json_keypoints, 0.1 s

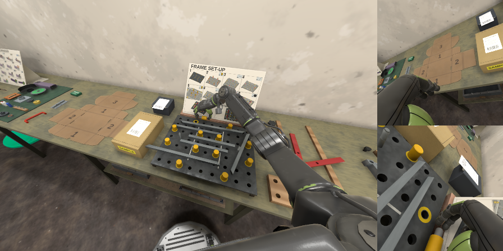R 665 -205 877, 15 -8 -98, 47 89 0, 58, tips 15 10 124, 24 83 125, 7 83 126, -10 41 66, -22 39 59. L 303 432 1179, 0 0 -100, -100 0 0, 96, tips 15 12 123, 21 -106 124, 4 -106 125, -13 -107 122, -28 -104 102. Base. Head -10 45. Camera 102 -13 1390, 70 -12 -71, -18 -98 0
{"right": {"points": [646.2, -195.0, 995.6, 646.5, -239.0, 877.4, 682.7, -170.0, 877.4], "thumb": [15.1, 10.3, 124.2], "index": [24.2, 82.9, 125.2], "middle": [6.5, 83.5, 125.6], "ring": [-9.7, 40.7, 66.2], "little": [-21.6, 39.2, 59.3]}, "left": {"points": [302.9, 431.5, 1298.7, 244.8, 431.5, 1178.7, 360.8, 431.6, 1178.6], "thumb": [15.1, 12.0, 123.1], "index": [21.1, -105.7, 124.2], "middle": [4.0, -106.2, 125.3], "ring": [-12.5, -106.9, 121.5], "little": [-28.1, -104.4, 102.2]}, "base": [0.0, 0.0, 0.000], "head": [-0.176, 0.784]}

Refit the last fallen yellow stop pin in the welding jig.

{"right": {"points": [646.0, -194.9, 996.0, 648.3, -235.6, 877.8, 681.0, -173.4, 877.9], "thumb": [15.1, 18.3, 124.2], "index": [24.2, 76.9, 125.1], "middle": [6.5, 77.5, 125.6], "ring": [-9.8, 40.8, 66.3], "little": [-21.5, 39.2, 59.4]}, "left": {"points": [302.7, 431.5, 1298.7, 244.8, 431.4, 1178.6, 360.8, 431.5, 1178.8]}, "head": [-0.175, 0.784]}
